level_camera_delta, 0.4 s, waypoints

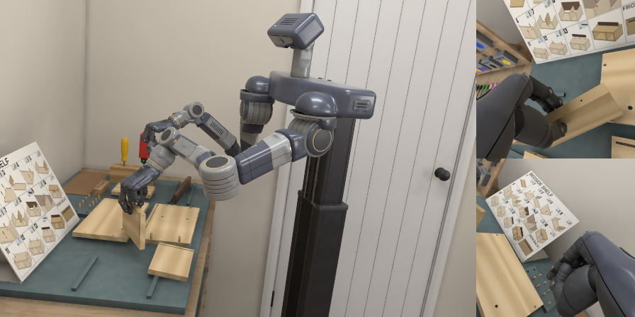R -282 422 1622, -33 91 -26, -71 -42 -57, 0, tips 21 44 80, 18 48 125, 6 44 75, -10 40 66, -22 39 60. L -263 521 1293, 0 100 0, 83 0 56, 10, tips 14 -32 124, 24 -56 126, 6 -58 125, -10 -42 56, -22 -42 51. Base. Camera 678, 3 25 97, 99 -10 0

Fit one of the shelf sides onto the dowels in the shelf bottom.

R500500500t500500501i499501500m500500500r500500500l500499501 L512499509501535500490t502483494i498510496m499508496r500499499l501501500 B500500500
